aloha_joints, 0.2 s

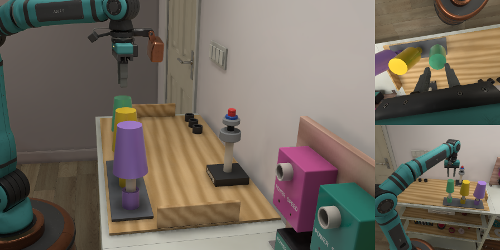R joints 2 -6 89 0 97 -39, 579 -21 1126, 0 0 -100, -59 81 0, 35. Base. Camera 1163 -1150 1436, -29 90 -33, 95 32 4
[0.041, -0.112, 1.553, -0.002, 1.699, -0.675, 0.32, 0.000, 0.000, 0.000]

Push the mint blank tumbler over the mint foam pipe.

[0.041, -0.121, 1.604, -0.002, 1.657, -0.676, 0.00, 0.000, 0.000, 0.000]
